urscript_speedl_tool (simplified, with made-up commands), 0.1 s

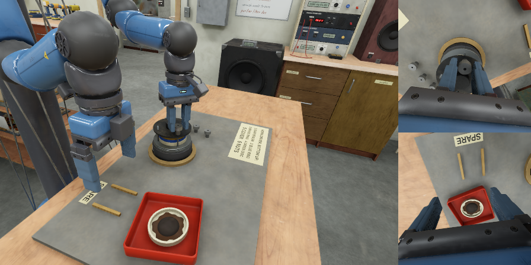R -147 282 320, 0 100 0, 34 0 94, 94. L -37 300 526, 0 100 0, -89 0 -45, 30. Base. Camera 1287, 4 52 85, 100 -7 0

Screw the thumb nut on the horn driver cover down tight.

right: speedl(in_tool([0.000, 0.000, 0.000, 0.00, 0.00, 0.00]), a=5)
right: rq_move(0)
left: speedl(in_tool([0.000, 0.000, 0.000, 0.00, 0.00, 0.00]), a=5)
left: rq_move(255)
set_base([0.000, 0.000, 0.00])
